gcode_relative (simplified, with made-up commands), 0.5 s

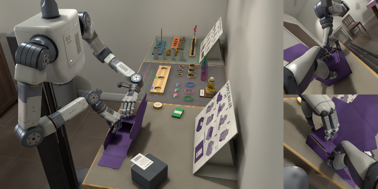R 279 -11 870, -6 0 -100, 99 11 -6, 0, tips 14 38 123, 17 51 124, 5 49 122, -12 46 120, -28 51 109. L 325 80 890, 2 -51 -86, 14 85 -50, 51, tips 15 -14 124, 21 -81 126, 4 -80 125, -12 -80 122, -27 -82 110. Base. Camera 675 -1060 1765, -19 83 -53, 98 20 -3

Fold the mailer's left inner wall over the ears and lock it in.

T2 G91 G1 X3.9 Y-2.6 Z-11.1 A14.2 B-0.1 C0.9 S28.4
T2 M100 (thumb) -0.2 -7.9 -1.0
T2 M100 (index) 0.1 4.2 -0.6
T2 M100 (middle) 0.2 4.7 -0.1
T2 M100 (ring) 0.1 6.3 0.1
T2 M100 (little) -0.1 6.5 0.0
